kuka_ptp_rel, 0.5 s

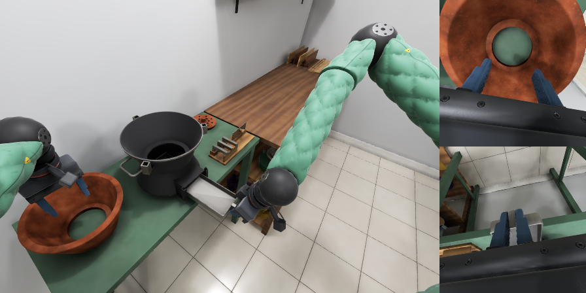R joints 115 24 -119 129 -112 64 -78, 616 32 46, 43 7 -90, -16 99 0, 12. L joints 103 46 -102 80 -81 88 -141, 912 373 127, 0 0 -100, -12 99 0, 68. Torso joints 523. Base. Camera 443 329 595, 50 -57 -66, -72 -69 6

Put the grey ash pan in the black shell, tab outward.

R: PTP_REL {A1 -1.55, A2 -1.77, A3 -0.28, A4 -9.98, A5 2.35, A6 -2.41, A7 -6.01}
R: GRIP(0.0)
L: PTP_REL {A1 0.05, A2 0.02, A3 0.00, A4 0.08, A5 -0.01, A6 0.03, A7 0.06}
